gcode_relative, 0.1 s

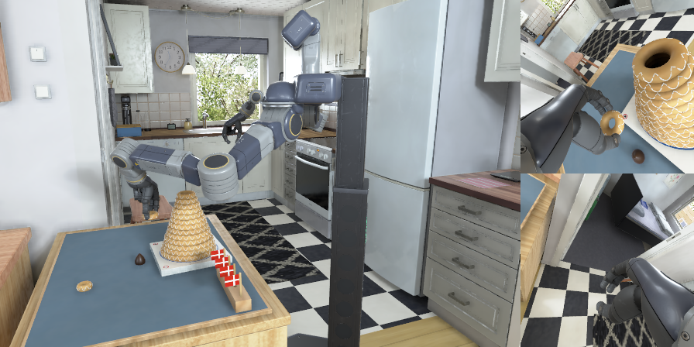R 457 -385 291, 1 0 -100, 98 20 1, 23, tips 15 28 124, 24 66 125, 6 65 125, -10 40 66, -22 39 60. L 481 306 160, 1 0 -100, -24 97 0, 41, tips 15 -18 124, 24 -74 125, 6 -74 125, -10 -41 57, -22 -41 52. Base. Camera -175 1310 547, 27 -94 -22, -96 -28 -1

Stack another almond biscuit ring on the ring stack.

T1 G91 G1 X0.0 Y0.0 Z0.0 A0.0 B0.0 C0.0 S22.8
T2 G91 G1 X-9.4 Y-3.2 Z21.0 A-0.2 B0.1 C1.8 S26.3
